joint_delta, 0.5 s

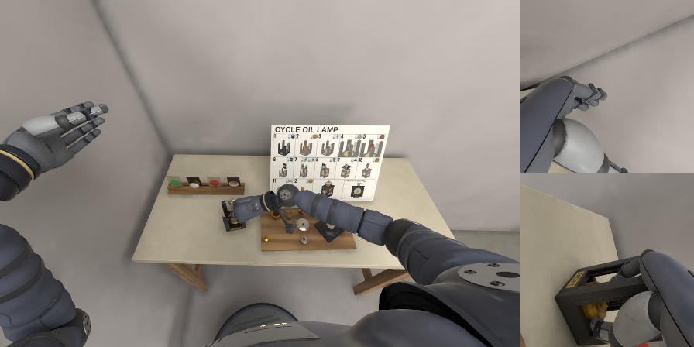R joints 28 32 -59 88 95 -36 -104, 477 -11 41, 45 38 -81, -32 91 25, 17, tips 15 25 124, 15 70 125, 6 45 63, -10 43 56, -21 42 51. L joints 23 22 10 142 37 -83 114, 508 209 496, 62 -79 2, -74 -57 37, 96, tips 15 12 123, 21 -106 124, 4 -106 125, -13 -107 122, -28 -104 102. Torso joints 842. Camera 124 -17 708, 61 -14 -78, -22 -97 0

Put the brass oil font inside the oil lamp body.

R522527497559467494579503t500499500i500501500m500500500r500500500l500500500
